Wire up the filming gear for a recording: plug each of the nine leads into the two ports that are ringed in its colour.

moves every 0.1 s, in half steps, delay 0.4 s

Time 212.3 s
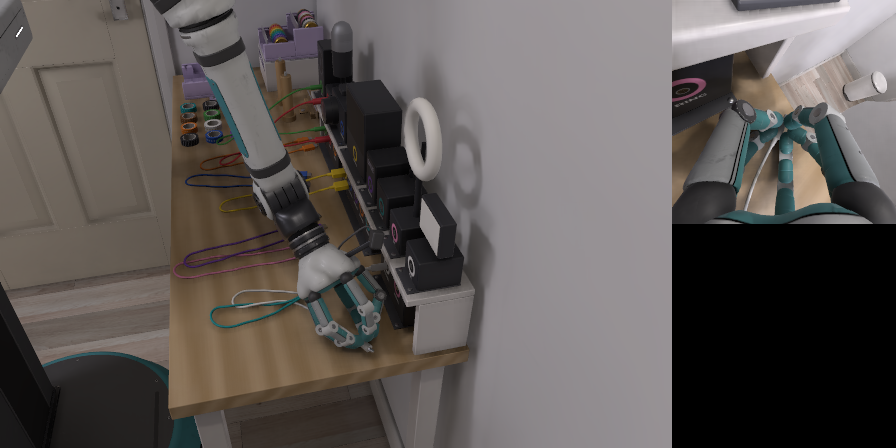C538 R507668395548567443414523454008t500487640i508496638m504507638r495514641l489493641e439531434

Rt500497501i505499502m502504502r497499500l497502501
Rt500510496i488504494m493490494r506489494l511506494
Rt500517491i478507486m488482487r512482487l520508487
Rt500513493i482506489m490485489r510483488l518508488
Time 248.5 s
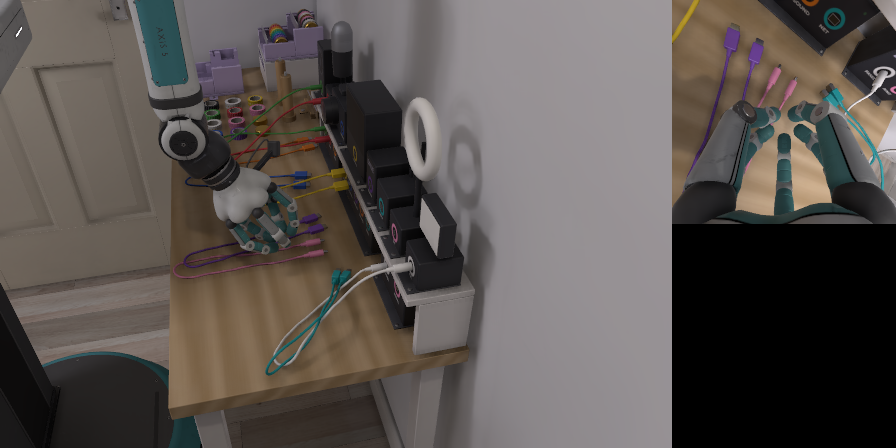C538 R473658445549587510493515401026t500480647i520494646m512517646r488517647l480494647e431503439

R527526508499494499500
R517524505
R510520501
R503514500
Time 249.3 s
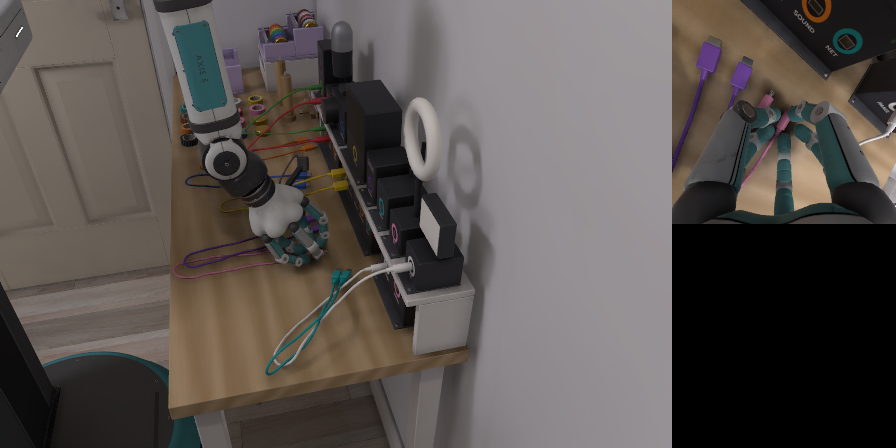C538 R485668449549586513499515401025t500480647i520494646m512517646r489517646l481494646e435514441

R496502499t500503499i496501498m498497498r501497499l502502499
R496502499i497501499m498498499r501497499l502502499
R494502497i499500500m499499500r499498500l501502500
R494502497t500501499i498501499m499498499r500497499l502502499
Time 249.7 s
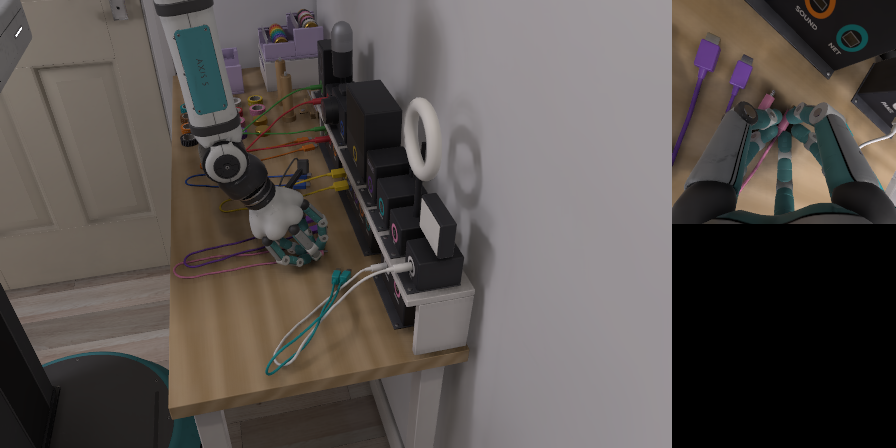C538 R485669449548587513499515401016t500483645i516495645m510513645r492513644l486494644e436515441

R496504499t500502499m499498499
R496504499r500497499
Rt500501500i497501499
Rl501503499
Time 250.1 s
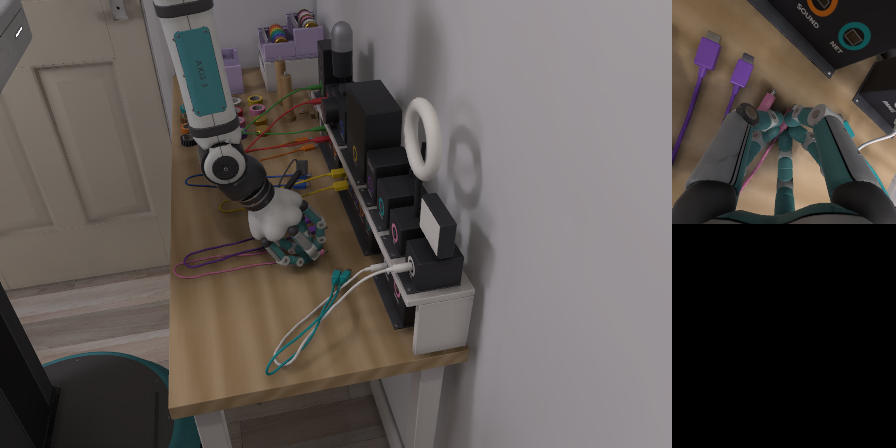C538 R485670449549586513499515401012t500485644i514495644m508511644r494512644l488494644e436515441

hold
hold
hold
R496502499501500499500
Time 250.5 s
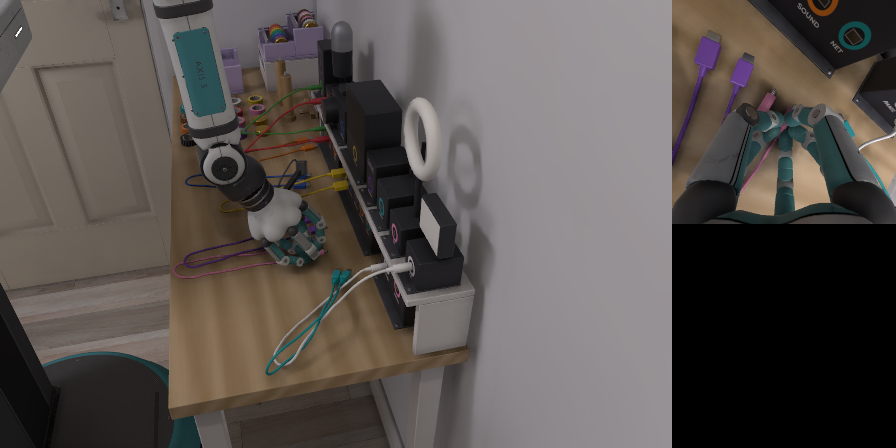C538 R484670449549586513499515401011t500486644i514495644m508510643r494512644l489494644e436516441

R494500497503500494500
R494498497503500494500t500501500m498499500l502503499
R494496497503500494500
R496494499502500491500t500502499m498499499r500496499
R497494500502500491500i498501500l503503499
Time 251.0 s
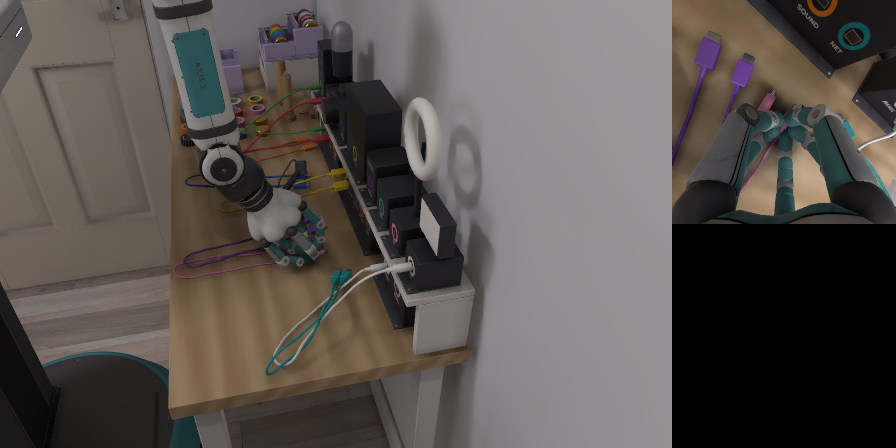C538 R484670449550585513500516401011t500486644i513495644m508510643r494512644l489494644e436516441

R499494499502500491500
R499494499502500491500
R496492499m498498499
R497488500
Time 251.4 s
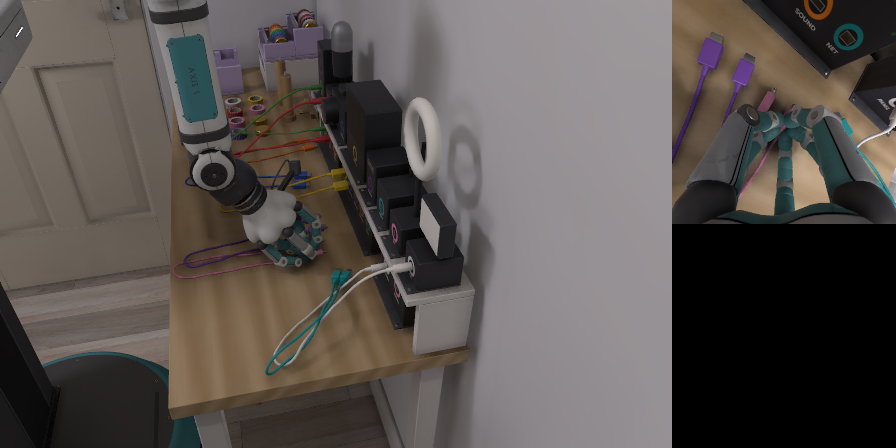C538 R484669449555582515501518402010t500487644i512496643m508510643r494512644l488494644e436517439

R500482500
R499478499l503503498
R499476499
R499478499
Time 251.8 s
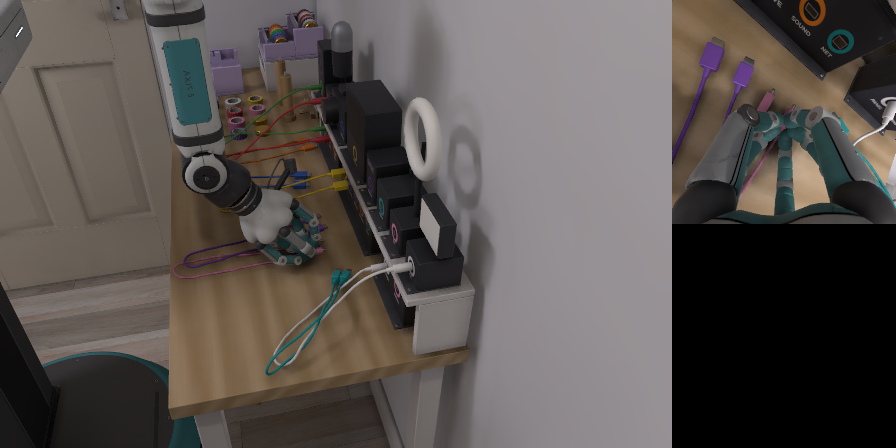C538 R484668449558580516501519402010t500487644i511496644m507510643r494512645l488495645e436517439

R500484500
R499494499
hold
hold
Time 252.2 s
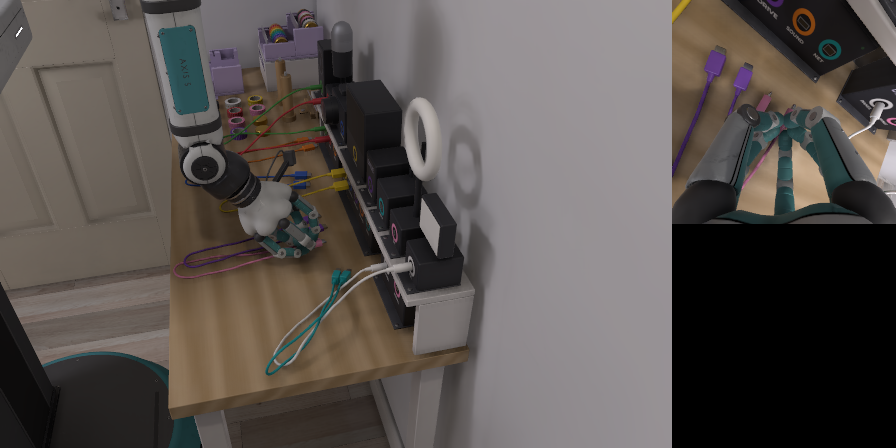C538 R484663449558580516501519402010t500487644i511496644m507510644r494512645l488495645e435513439

R498482496501508499500
R500466492500518497500
R502454483500526497500
R506452473501530496500
R510458453500530494500
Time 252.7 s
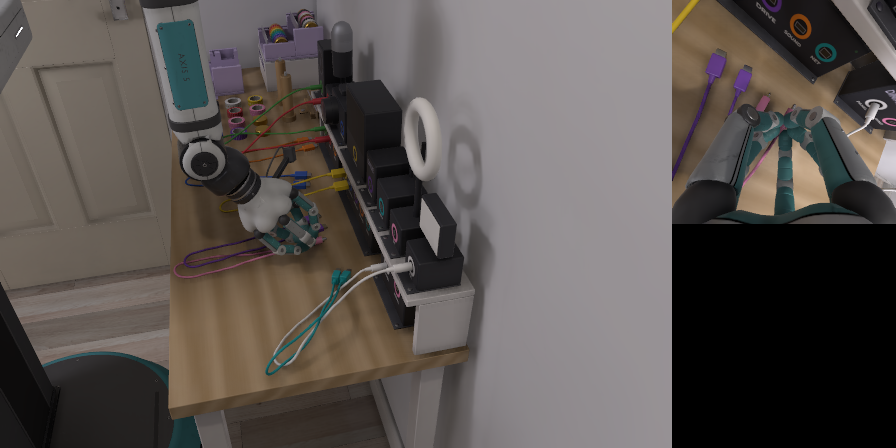C538 R484662449558580516501519402010t500487644i511496644m507510644r494512645l489495645e434511439

R512468433498528493500
R517480421500522492500
R518492417501514493500
R518498414500506494500
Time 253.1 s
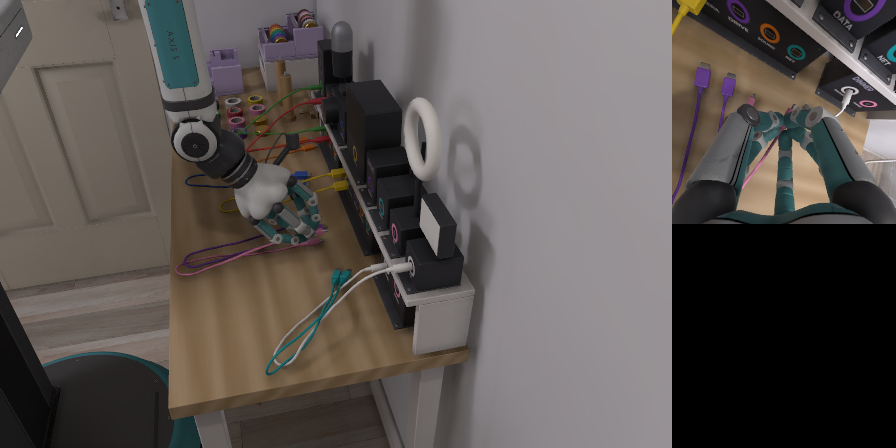C538 R485652443563578504482520404010t500487644i511496644m507510644r494512645l488495645e430502440

R517500413498498493500
R522506415500488492500
R530512425500480492500
R540526455500476494500
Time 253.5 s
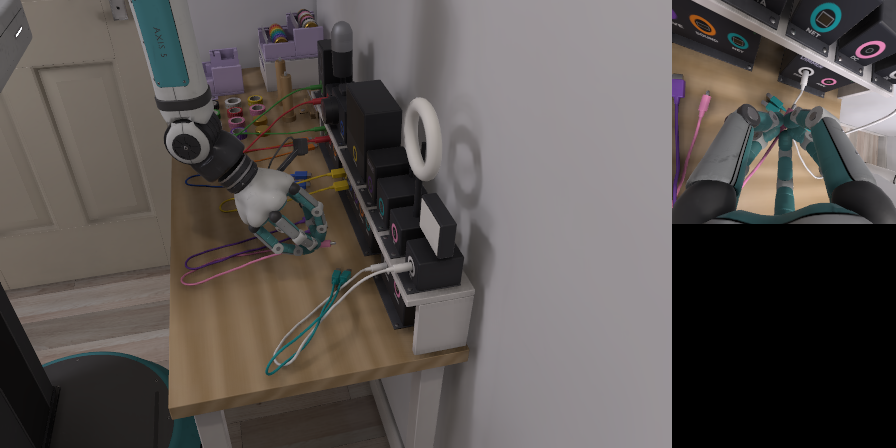C538 R489649426566574495469521407010t500487644i511496644m507510644r494512645l489495645e430502429

R549536488500472494500
R550532507501472496500
R546520512500476497500
R534510510500484497500
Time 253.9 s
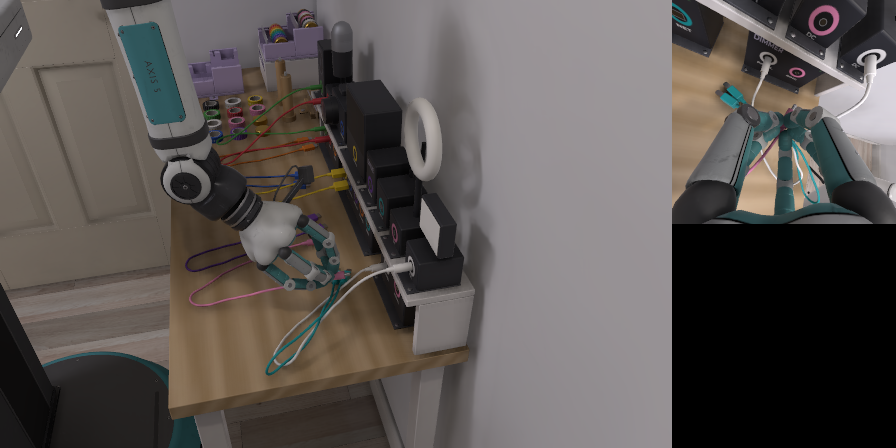C538 R496651409571571502480522404010t500487644i511496644m507510644r494512645l489495645e429509415

R526506507
R514502505500498500500
hold
hold
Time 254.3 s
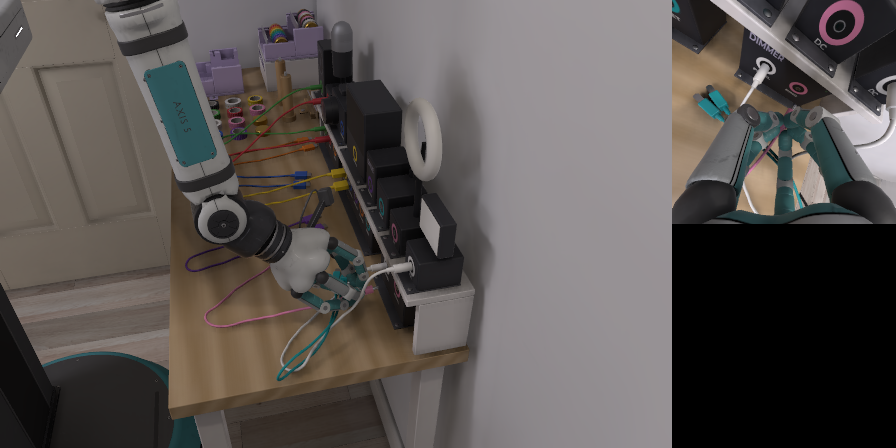C538 R507658410571569515500522402010t500487644i511496644m507510644r494512645l489495645e431518412

hold
hold
R503500500
R507504498500498500500
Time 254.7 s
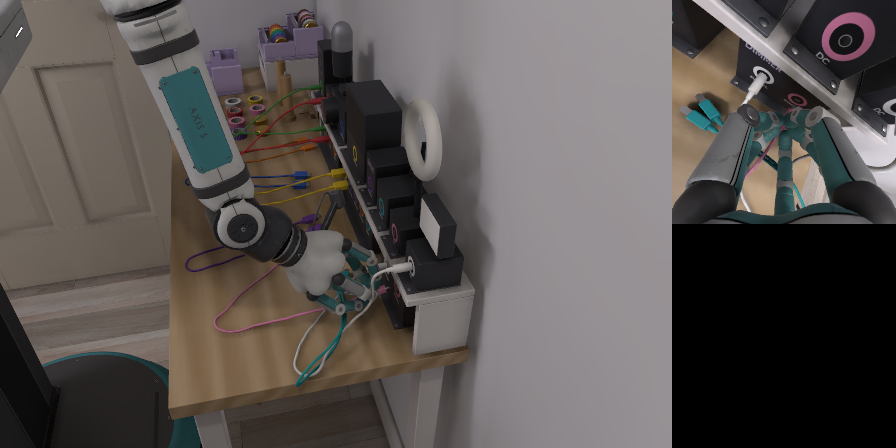C538 R509658411571569517501522402010t500487644i511496644m507510644r494512645l489495645e432520412

R506504500
R504502501
hold
R501498501
R507498501
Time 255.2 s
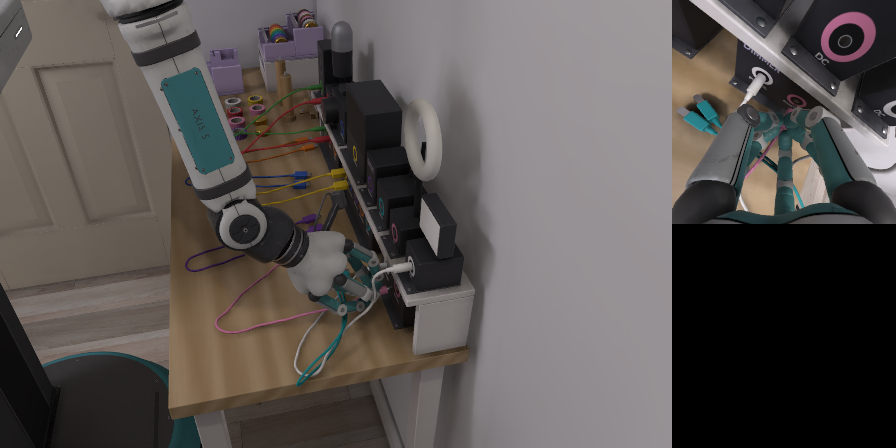C538 R510659411570569517502522402010t500487644i511496644m507510644r494512645l489495645e432521412

R513498504501500499500
R509496502504500490500
R503490500505500480500r502496498
R500486500507500474500i499501499
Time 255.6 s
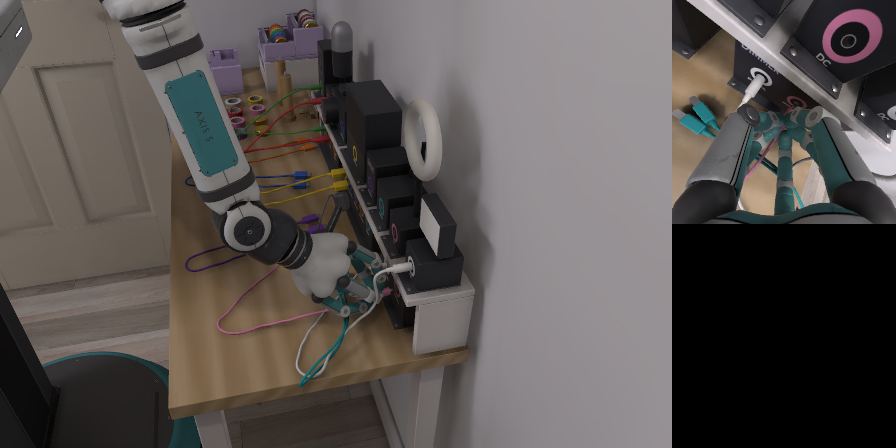C538 R511659411570569517502522402010t500487644i511496644m507510644r494512645l489495645e432521413

R503484500507500471500
R504486498506500473500
R506486500506500476500t500501500
R504490501503500484500
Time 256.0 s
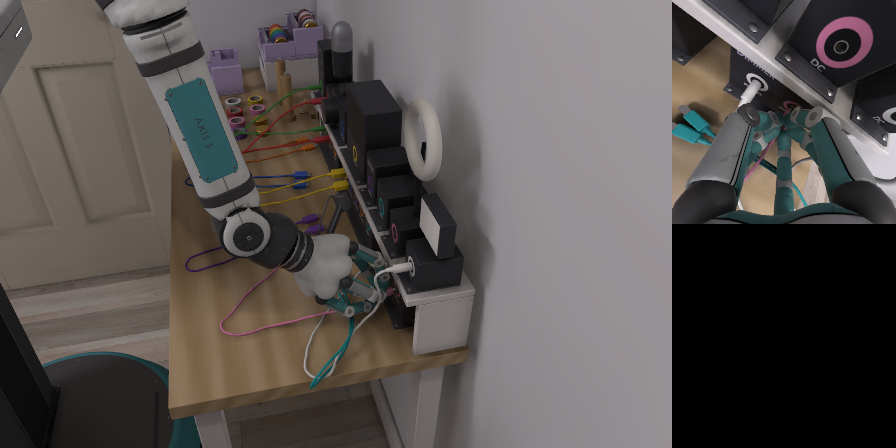C538 R513659411576562519504524403010t500487644i511496644m507509643r492512645l488495645e433525411

hold
Rt500501500
R506494500
R506494500500500494500
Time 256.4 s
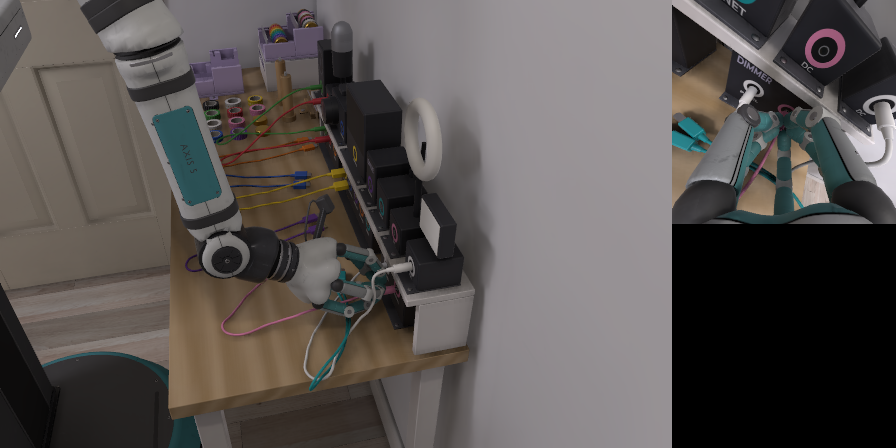C538 R512656411586547521508528404010t500487644i511496643m506509643r492512645l487495645e432529409

R499498499502500489500t500499500i501500500m501500500r502497498l502502499
R493502499503502481500t500496501i504499502m503503502r499501500l498501501
R491508498504502477500t500491502i509497503m506508503r496506501l492499502
R491510498506502476500t500495502i506498503m504505503r497504502l494499502
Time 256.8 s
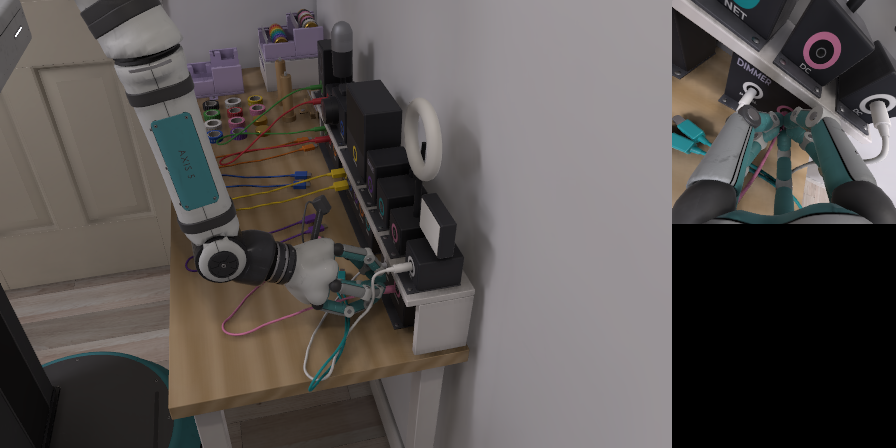C538 R512656411586546521509528404010t500487645i511496643m506509643r492512645l488495645e432530408

R494512500506502476500t500495501i507498502m504506502r495505502l491498502
R499512501506502478500t500499500i502500501m502503501r498501501l496499501
R504510501504500487500i501500500r499500500l499500500
R510506504t500502500i498501500m499499500r502498500l503501500
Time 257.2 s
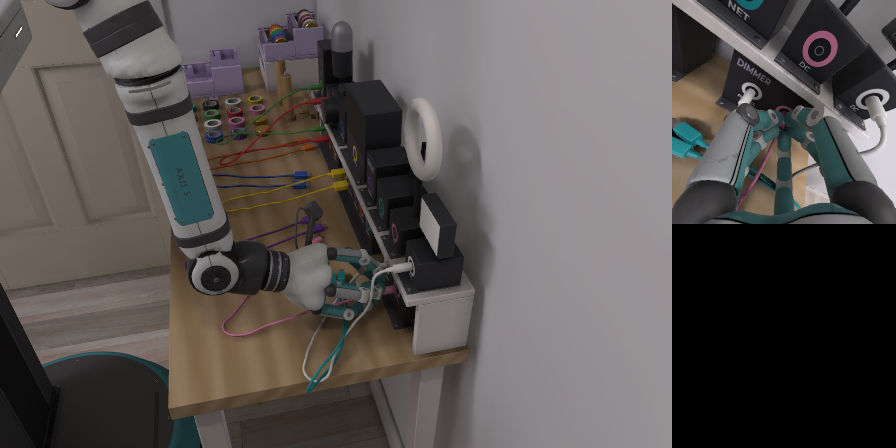C538 R512657411592534521512529405020t500481646i516495646m510514645r490515646l484494646e433539406

R509502502t500501500i498500499m499499499r501498499l502501499
R504500501t500508496i488504494m492490494r507490494l512504494
R501498501t500501500i498500500m499499500r501499500l502501500
R500498503t500503501i498501501m499498501r501498501l502501501
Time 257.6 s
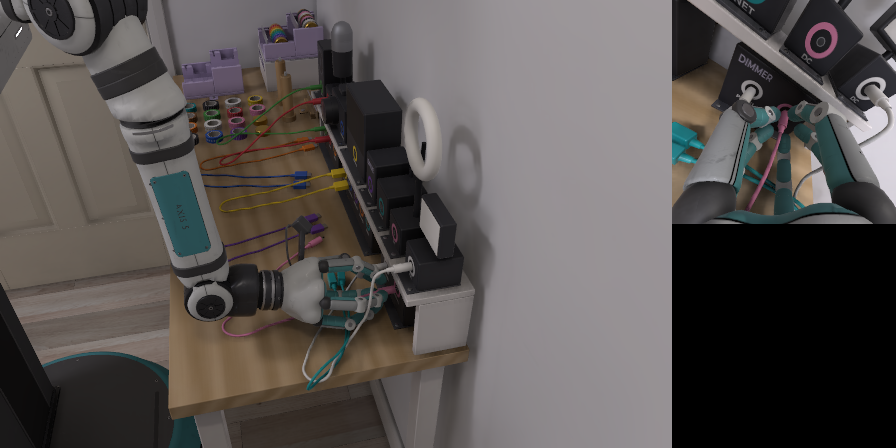C538 R513659411595521522515530406026t500479646i520494647m513517647r488517647l480493647e432547406

R501498501i500500503m500500503r497504502l496499502
Rt500504501i497501501m498498501
Rt500504500i496501500m497496500l497499500
R501498501t500508495i489504493m493491493r508489494l513504494
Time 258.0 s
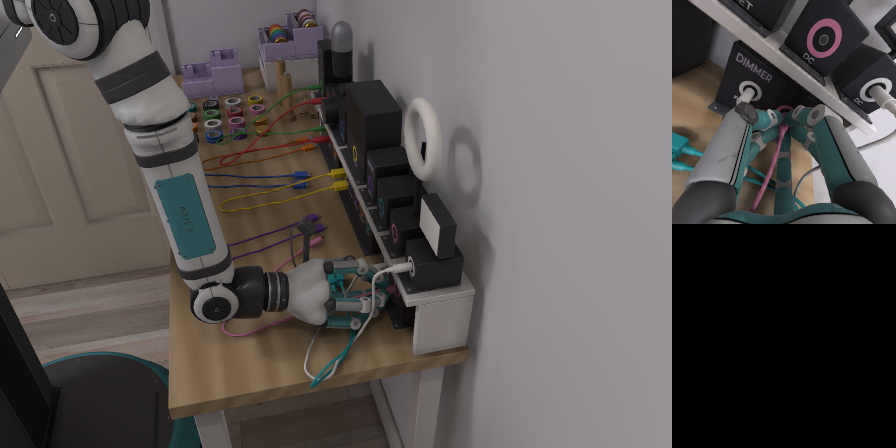C538 R514660411595521522515531406016t500483645i514495645m509512645r491513645l485495645e433547407

R506498503t500501500i499500500m499499500r500499500l501500500
R506498503m501501501r501499502l502501502
R509498502t500510494i485505491m491487491r508489492l513504492
R513498504t500525483i468511473m480472473r519474475l531510475
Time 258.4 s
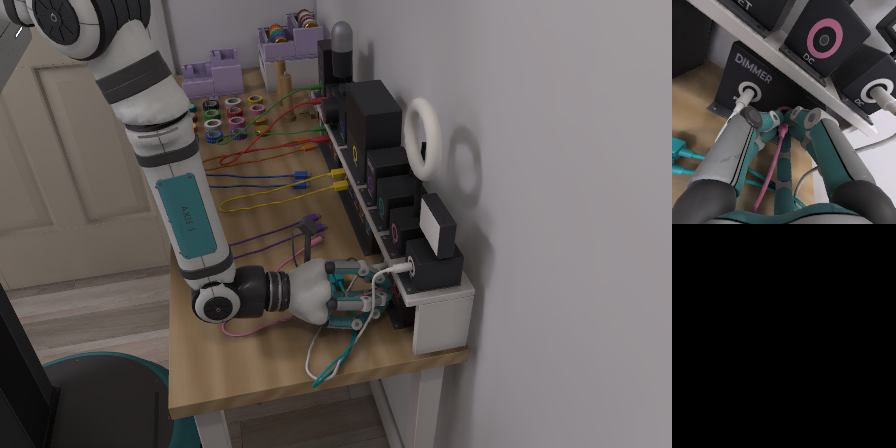C538 R514660411595521522515531406013t500487647i512496647m508511647r489515646l483494646e433548407

R510498504t500527480i465512468m478470468r521471470l534511469
R513498504t500527479i465512466m478469466r521471469l534511468
R516498503i466511467m479470467r520471470l534511469
R516500503t500526480i466511468m479470468r520472471l533511470
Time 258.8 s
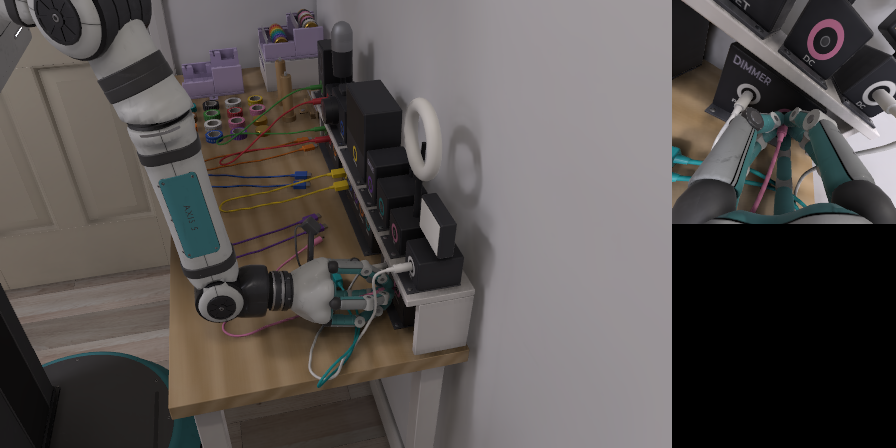C538 R516660412595521522515531406007t500489645i509497645m506509645r492511645l487496645e433548408

R513500504t500525481i467511469m480470469
R513500504499500499500
hold
hold
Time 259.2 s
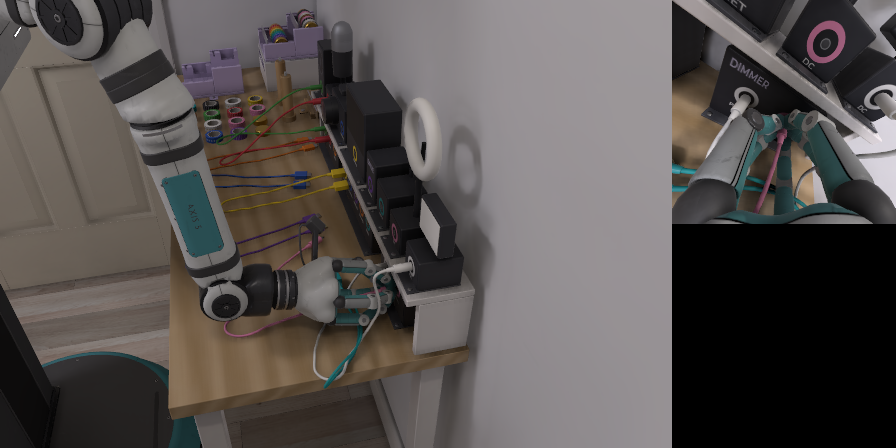C538 R517660412595521522514531406005t500491645i508497644m505509645r493510644l488496645e433548408

R504500501t500523483i469510472m481472472r518474474l531510474
R497500500t500512492i482506487m489483487r511484488l519506488
R497500500t500496500i503499499m501501499r500499499l501500499
R497500500t500494502i507498502m504504502r498502502l497499502
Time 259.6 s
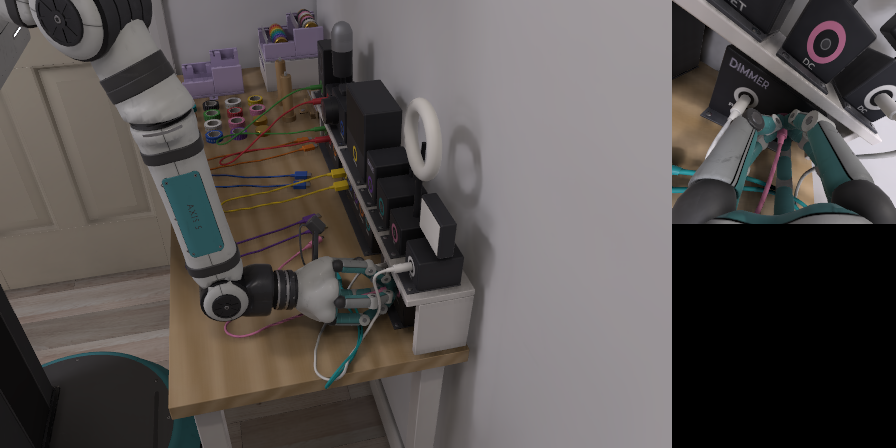C538 R517660412595521521515530406005t500491645i508497644m505509645r493511644l488496645e433548409

R492498500499500504500t500491502i510497502m506507502r496505502l493498502
R486492498498500509500t500488501i513496502m508510501r493508502l489497501
R478484494498500514500t500493500i509497501m507509500r495507501l492498500
R471476493495500520500t500501500i501500500m502503500r499501500l499500500
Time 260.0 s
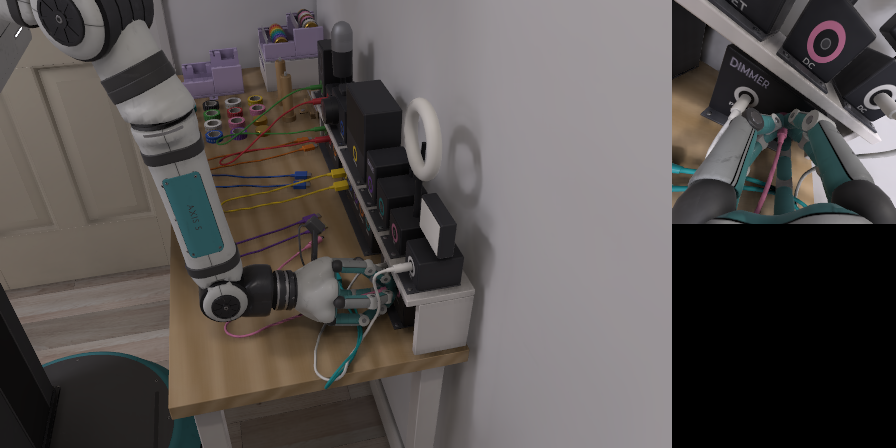C538 R517660412595521521515530406007t500489645i509497645m506509645r493511645l488496645e433548408

R463468493494500527500t500502500i499500500r500499500l501500500
R457462494493498532500t500501500r501499500
R449464500492492527500m499498500
R440470510490486523500
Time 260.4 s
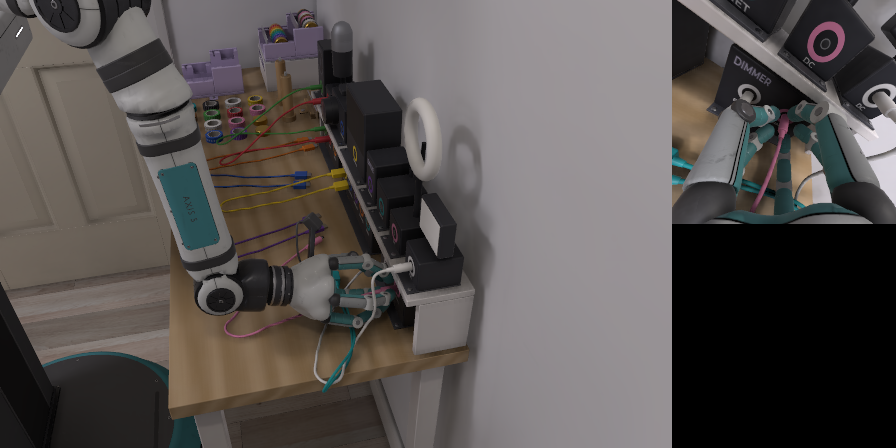C538 R513658411593529521512530405030t500477646i522493647m514519646r487518647l478493646e433539407

R436474523490482520500
R437476534490478520500
R440482548488478522500
R448488561488478522500
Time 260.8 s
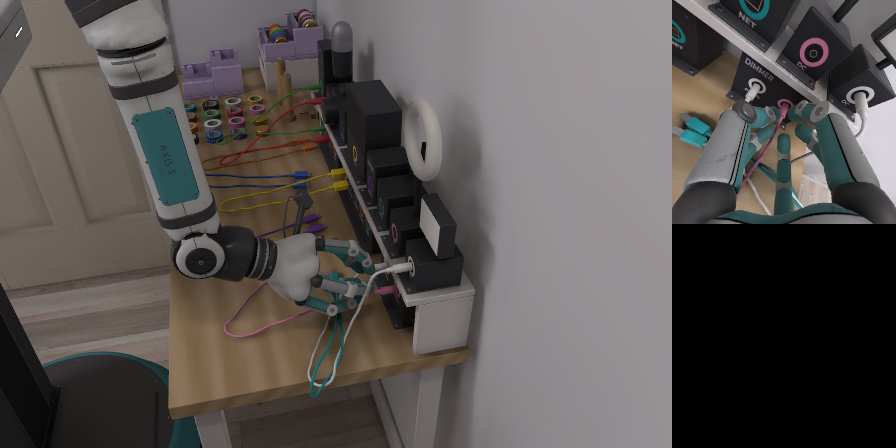C538 R503652411584549522510526404027t500479647i520493647m513518647r488517647l480493646e429520406

R455492567490478520500
R460496569490478520500
R463502569490480523500
R463510569490480523500
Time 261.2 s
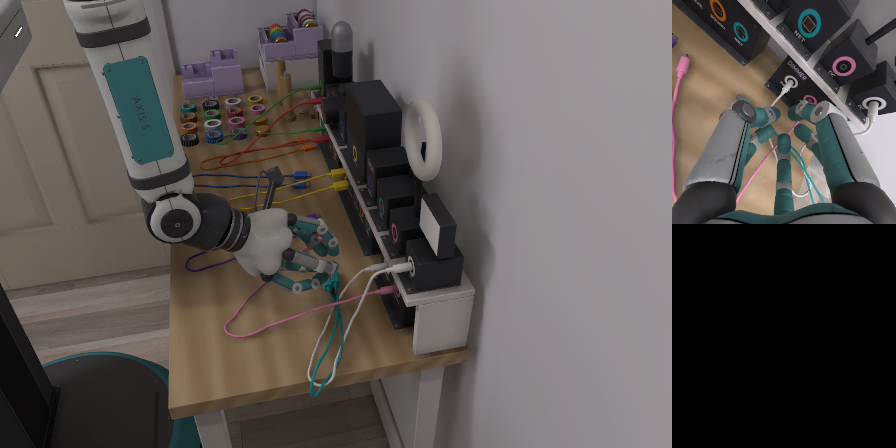C538 R489648420571564529521520404026t500479647i520493647m513517646r488517647l480493646e426507410

R469524564490480520500
R477534555491480519500
R484536542491482516500
R492532527494488513500
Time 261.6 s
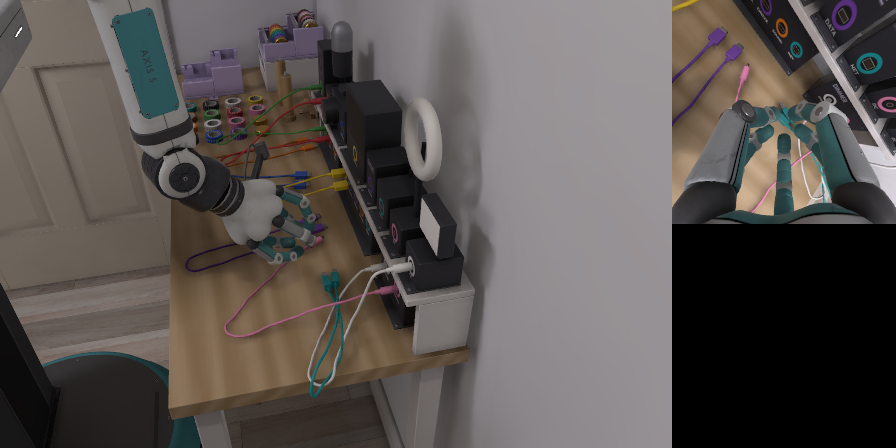C538 R480648435555577533532517407026t500479647i520493647m513517646r488517647l480493646e427500421

R494520513496494507500
hold
R497498500
hold
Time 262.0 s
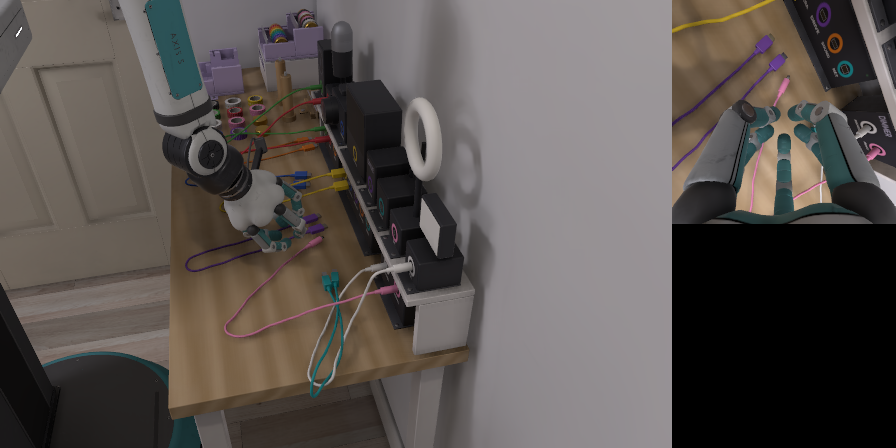C538 R475656446539586534543515411026t500479647i520493647m513517646r488517647l480493646e430504429

hold
R510506509
R522514520503498500500
R531518528501496501500
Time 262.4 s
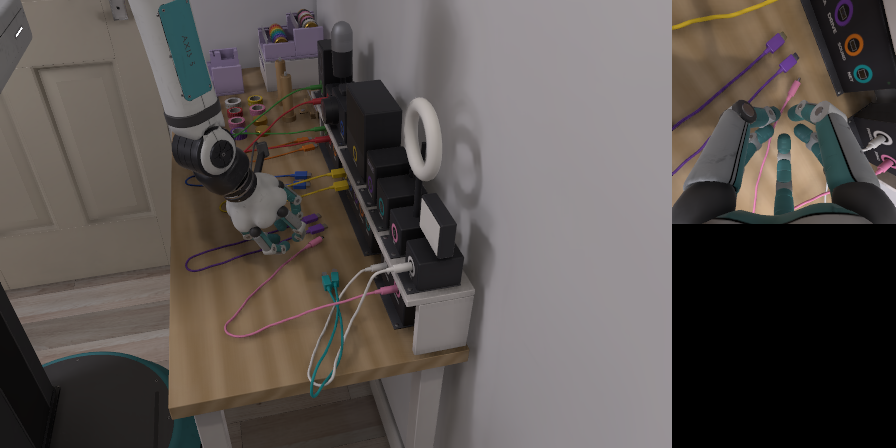C538 R475658447537587533544515412026t500479647i520493647m513517646r488517647l480493646e430504429

R533520529500496500500
R527524527
R522526520501498499500
R515524513
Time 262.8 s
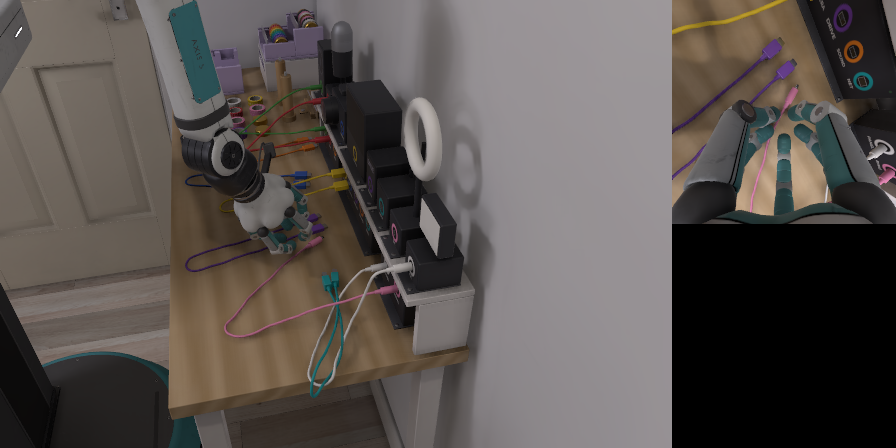C538 R479661451536587535545516412026t500479647i520493647m513517646r488517647l480493646e432508432

R507522507
R503514503
R500508500t500501500i498501500m499499500r501498500l501500500
R499506499t500502499i497501498m498498498r501498499l502501499
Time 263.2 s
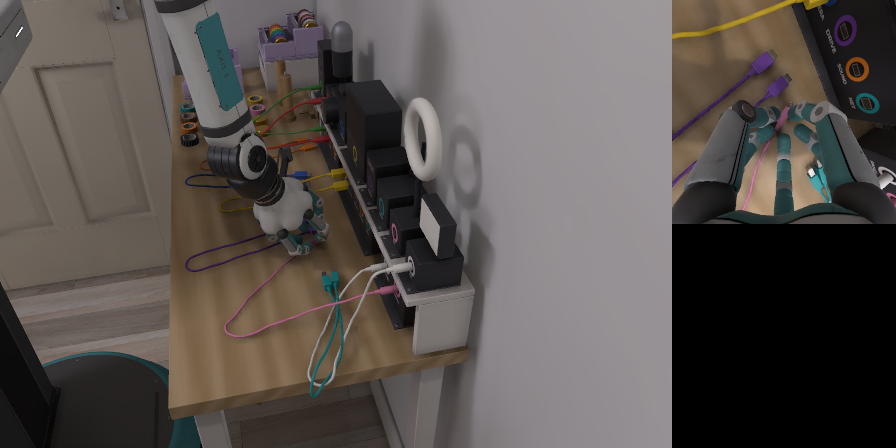C538 R485667456536586536547516413026t500479647i520493647m513517646r488517647l480493646e435514435

Rt500505498i494502497m496495497r502496498l504502498
R496504499t500505498i493502497m496494497r502495498l505503498
R496504499t500503499i496501499m498497499r501497499l502502499
R496502496t500502499i497501499m498498499r501498499l502502499
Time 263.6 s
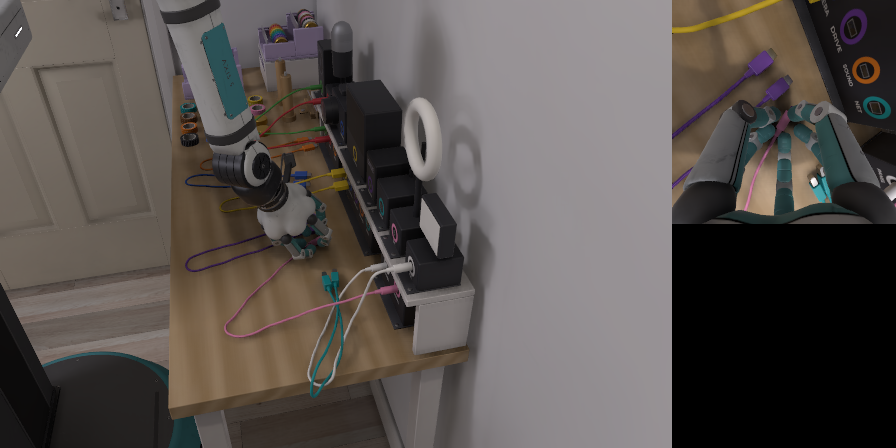C538 R485669456536586535547516413022t500480646i519494646m512516646r491515645l483493645e436517436

R497502497t500501500i499500500m499499500r499499500l500502500
R497502497i498501499m499498499r500498499l501502499
R494504497t500501500l501502500
Rm498498500r500497500
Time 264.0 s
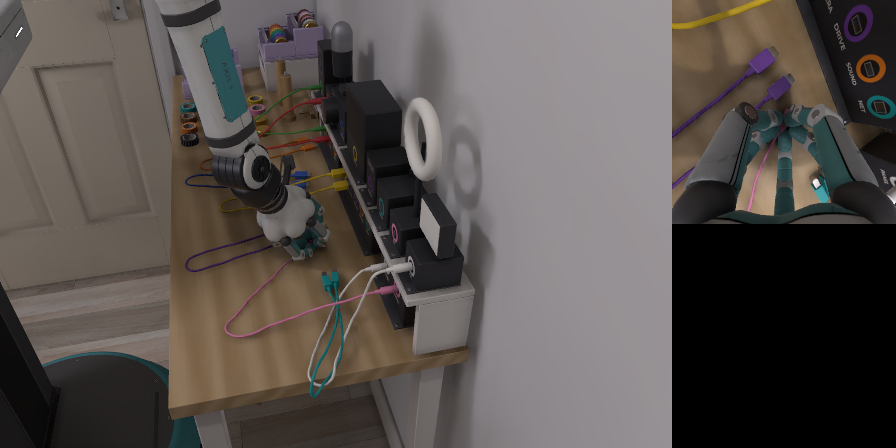C538 R485670456536586536547516413013t500484644i514495644m509511644r493512644l487494643e436517435

Ri497501499m498499500r500497500l501502500
Rt500501500
Rm498499499l501503500
Rt500502499r500497499
Ri496502498l502503499
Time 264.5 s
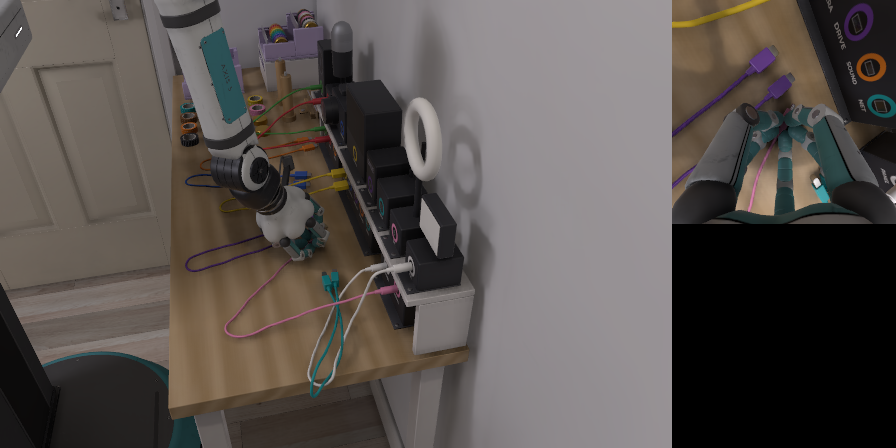C538 R485670456536586536547516413010t500486645i514495644m508510644r494511644l488494643e436517435

R497502497501500499500m498499499
R497500497504500496500
R497498497504500496500t500501500
R497496497505500494500i497501499
R496494499505500494500m498498499
R497494497505500494500r501496499
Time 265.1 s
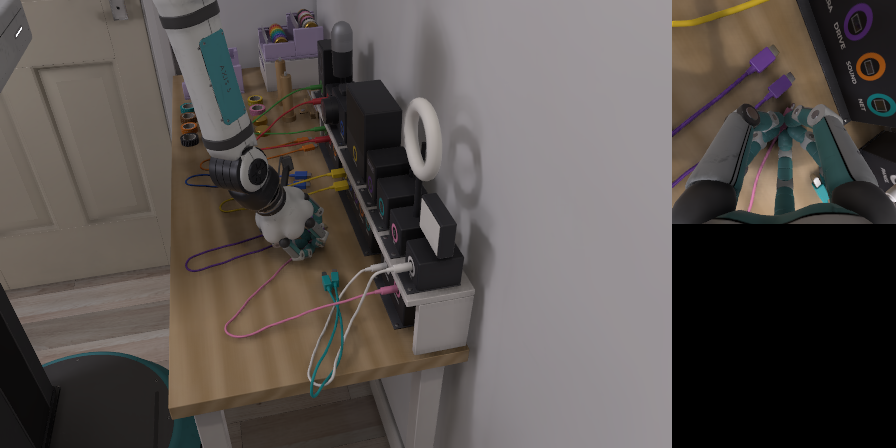C538 R485670456538585537547517413010t500486644i513496643m508510644r494511644l488494644e436518434

R499494499505500494500t500502500
R497494497505500494500t500502499i498501499r501496498
R499490499i497501499l503503499
R497488500t500502499m498498499r501495498
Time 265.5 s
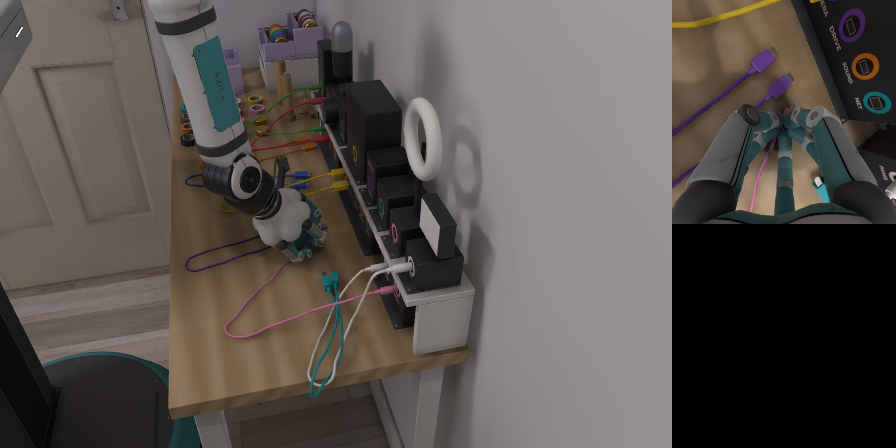C538 R484669455540582540548518414010t500487645i511496643m507510644r494511644l488494644e436518433

R499482501
R500478500
R499476499m498497498l504503498
R497476500t500502499
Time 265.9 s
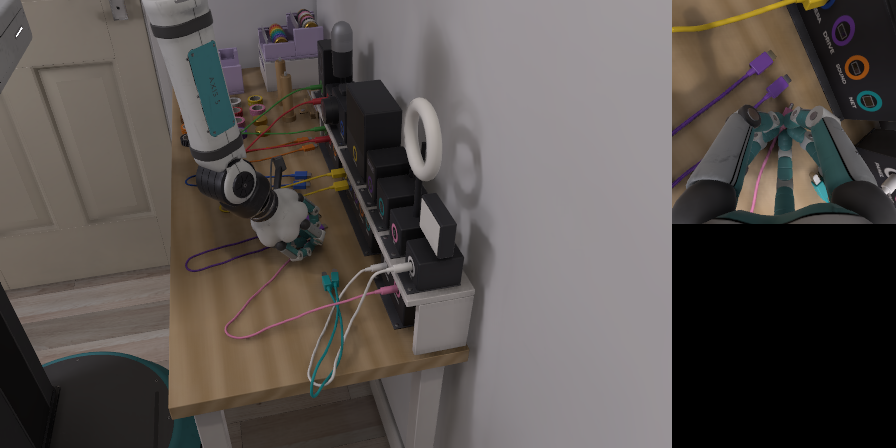C538 R484667455543580542548519415009t500487645i511496643m507509644r494511644l488494644e436518431

R497486500
hold
R499498499
hold
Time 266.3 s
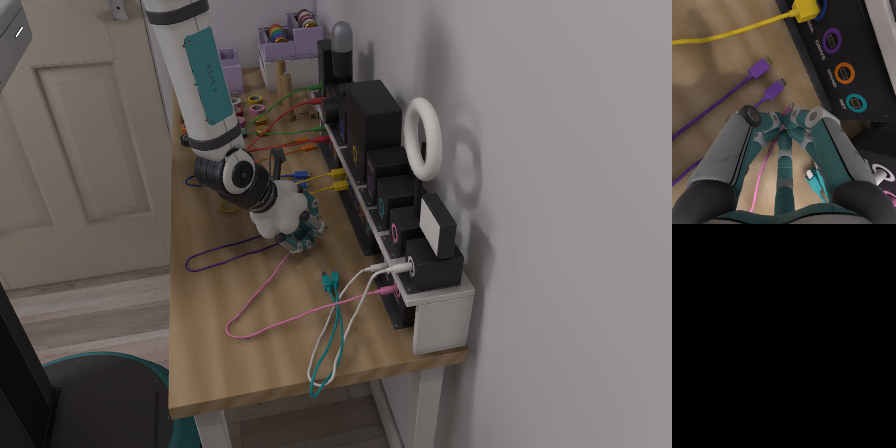C538 R484663455543580542548519415009t500487645i511496644m507509644r494511645l488495645e435513432

R499496499
R498482496501504499500
R501466490503508497500
R502454480501512496500
R503448470501516496500
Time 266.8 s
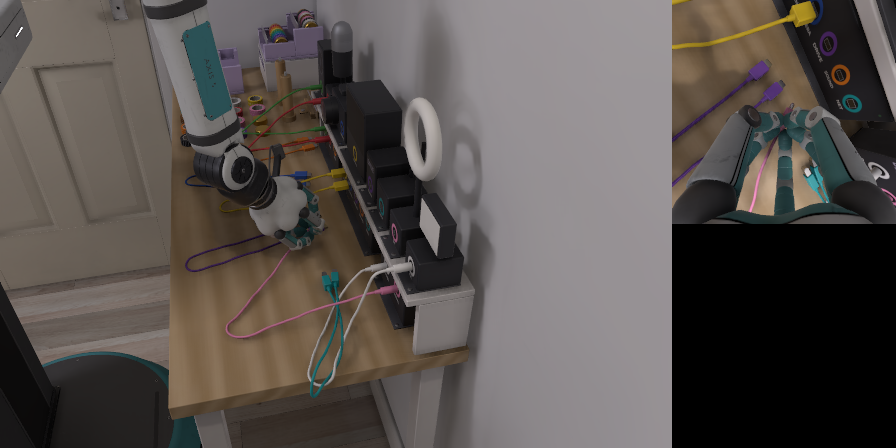C538 R484662455543580542548519415009t500487645i511496644m507509644r494511645l488495645e434513432

R507452450504520496500
R511462431504522493500
R511476419503522494500
R513486414503524494500
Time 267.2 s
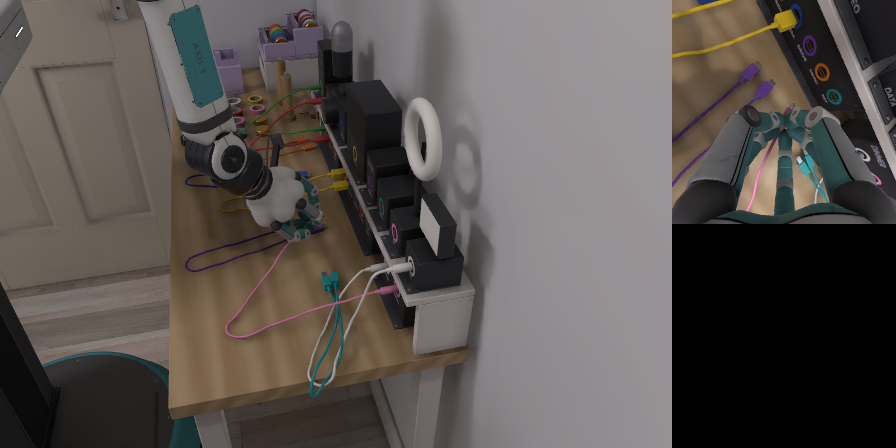C538 R485653451549578539541519411009t500487645i511496644m507509644r494511645l488495645e431505430

R514492413504524493500
R515490414504524493500
R520482418503524494500
R525472428503524494500
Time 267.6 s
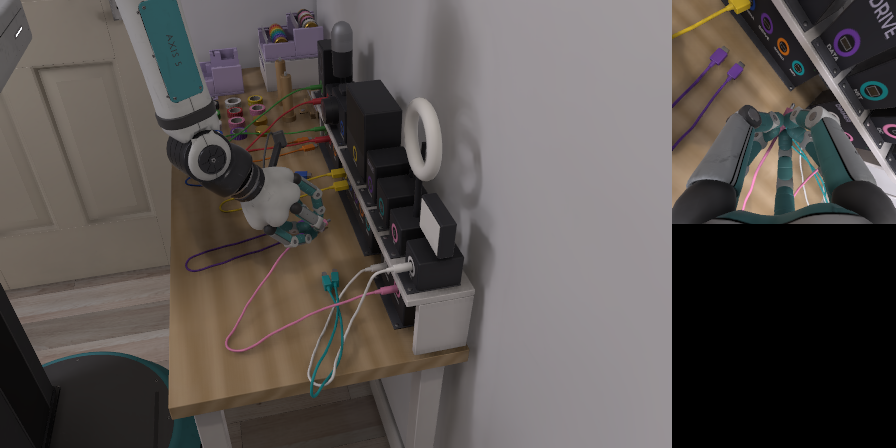C538 R488647434558575532526520405009t500487645i511496644m507509644r494511645l488495645e427501421

R535458459503522494500
R545450492503520494500
R549458512501514496500
R546474515500508497500
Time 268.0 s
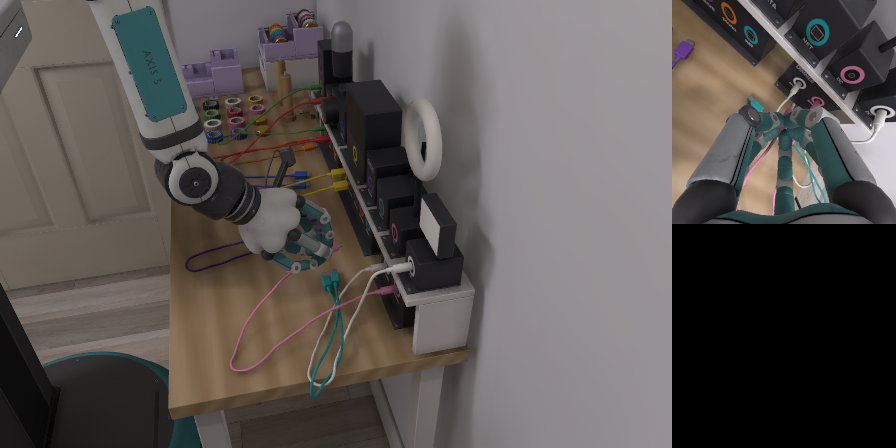C538 R493643416567571522509522403009t500487645i511496644m507509644r494511645l488495645e424501412

R539488511
R529498507499502499500
R514500505
hold
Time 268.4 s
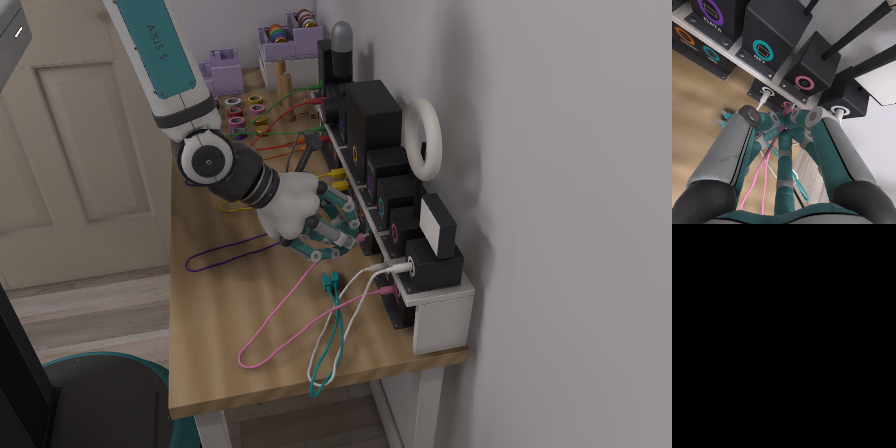C538 R504635416571569516499523403009t500487645i511496644m507509644r494511645l488495645e424497418

R497498500
hold
hold
R503502500
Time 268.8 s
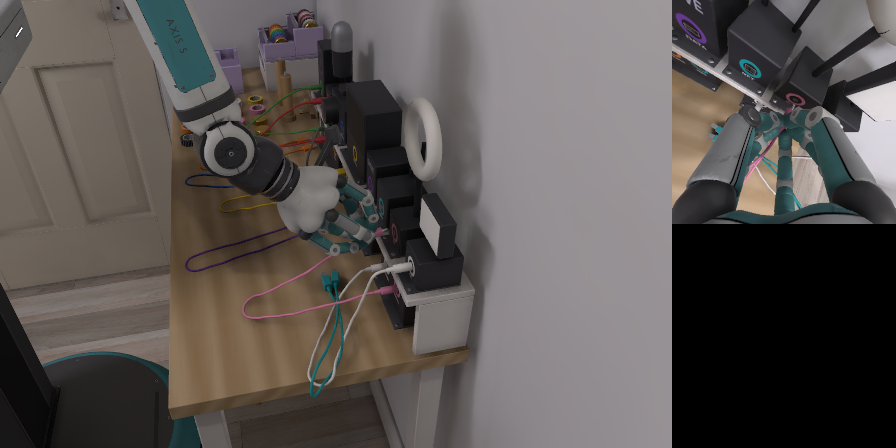C538 R508635417571568515499522403009t500487645i511496644m507509644r494511645l488495645e425498419

R507506498501498501500
R506504500
R506500500
hold
R500500500
